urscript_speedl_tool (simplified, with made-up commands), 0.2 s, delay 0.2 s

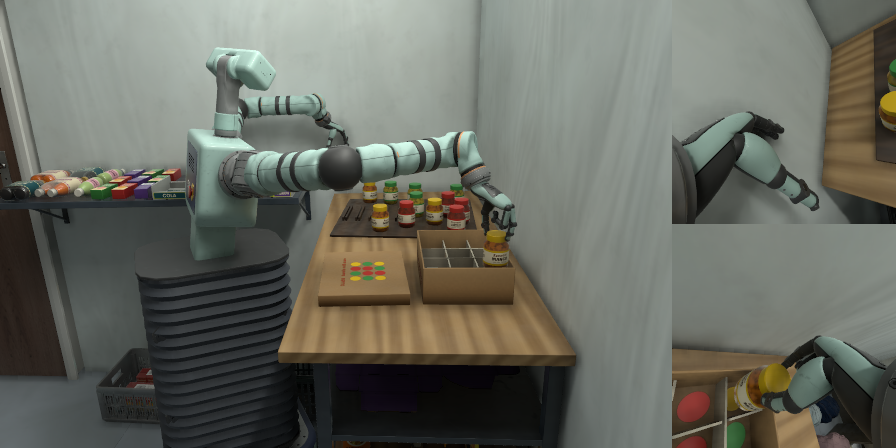R 335 392 1093, -1 100 0, 64 1 -77, 24, tips 14 14 105, 13 64 105, 5 38 52. L -9 354 2039, 0 100 0, -76 0 -65, 81, tips 13 10 103, 18 -89 104, 3 -90 105. Base. Camera 546, -1 31 95, 100 4 0

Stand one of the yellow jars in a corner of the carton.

right: speedl(in_tool([-0.001, 0.001, 0.119, 0.00, 0.00, 0.00]), a=5)
right: rq_move(226)
right: set_thumb([0.000, 0.000, 0.000])
right: set_index([0.000, 0.000, 0.000])
right: set_middle([0.000, 0.000, 0.000])
left: speedl(in_tool([0.000, 0.000, 0.000, 0.00, 0.00, 0.00]), a=5)
left: rq_move(0)
left: set_thumb([0.000, 0.000, 0.000])
left: set_index([0.000, 0.000, 0.000])
left: set_middle([0.000, 0.000, 0.000])
set_base([0.000, 0.000, 0.00])
